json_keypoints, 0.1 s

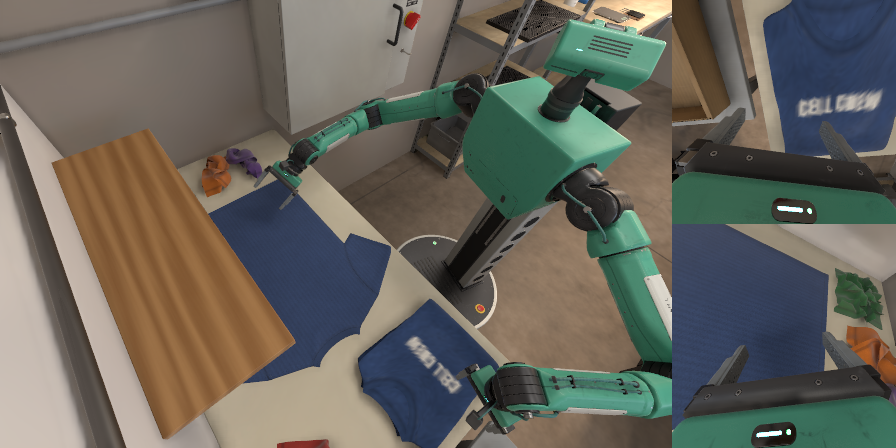R 770 -340 886, 73 13 -67, 52 -74 43, 110. L 486 493 914, 0 0 -100, 0 -100 0, 110. Base. Camera 881 435 1776, -26 -52 -81, -92 38 5
{"right": {"points": [682.0, -356.2, 966.0, 736.1, -292.3, 858.3, 804.1, -388.1, 914.0]}, "left": {"points": [486.4, 493.6, 1034.5, 486.0, 428.3, 914.6, 486.1, 558.3, 914.3]}, "base": [0.0, 0.0, 0.000]}

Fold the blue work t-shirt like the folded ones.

{"right": {"points": [670.7, -387.9, 975.4, 712.1, -323.8, 862.2, 773.2, -433.0, 897.4]}, "left": {"points": [486.3, 493.3, 1034.6, 486.0, 428.1, 914.7, 486.1, 558.1, 914.6]}, "base": [0.1, 0.1, 0.000]}
